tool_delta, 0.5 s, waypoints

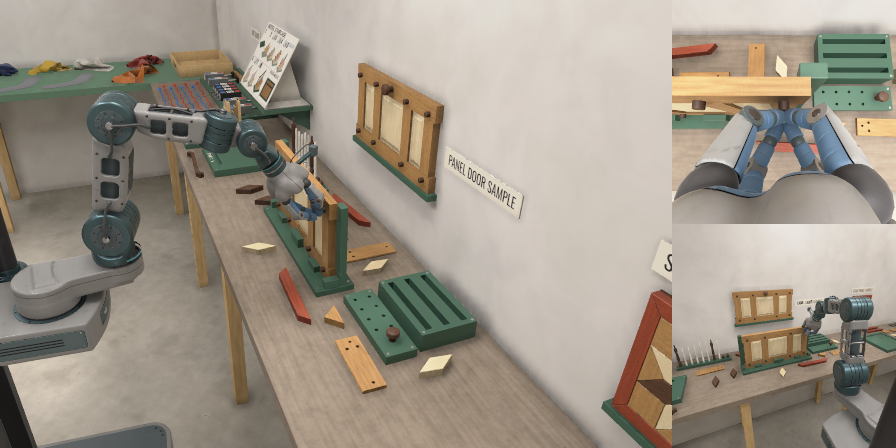R -47 658 1247, 53 82 22, -27 41 -87, 4, tips 0 -11 159, 12 0 158, 0 12 158, -12 0 159. Base. Camera 888, 1 49 87, 100 -2 0

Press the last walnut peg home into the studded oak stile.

R511489510500500500496t500531478i458500467m500458467r543500465 B500500500
